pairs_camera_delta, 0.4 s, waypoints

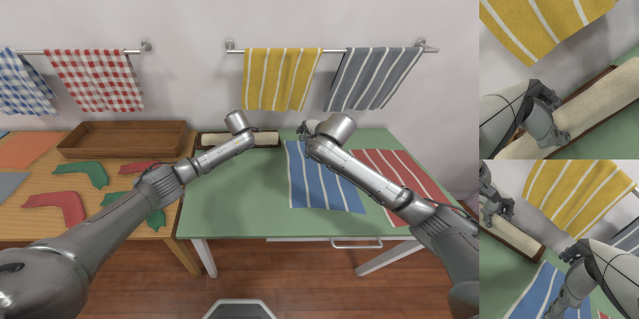R 257 -68 735, 0 53 85, 0 -85 53, 104, tips 9 -10 133, 25 112 135, 7 113 136, -11 113 132. L 4 -115 885, 0 54 84, 2 84 -54, 42, tips 13 -18 135, 26 -76 136, 7 -76 136, -11 -76 132. Base. Head 0 46. Camera 1426, 0 -69 -72

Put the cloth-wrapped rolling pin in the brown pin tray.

R: position x=+0 y=+1 z=+0 rotation rx=+0.8 ry=+0.1 rz=+0.0 thumb thumb_x=+0 thumb_y=+0 thumb_z=+0 index index_x=+0 index_y=+0 index_z=+0 middle middle_x=+0 middle_y=+0 middle_z=+0 ring ring_x=+0 ring_y=+0 ring_z=+0 | L: position x=+0 y=-1 z=-1 rotation rx=+0.0 ry=+0.0 rz=+0.0 grip=-15 thumb thumb_x=+4 thumb_y=-35 thumb_z=-8 index index_x=-2 index_y=+19 index_z=-5 middle middle_x=+0 middle_y=+11 middle_z=-3 ring ring_x=+0 ring_y=+4 ring_z=-1 | base forward=+17 left=+0 turn_left=-0.1
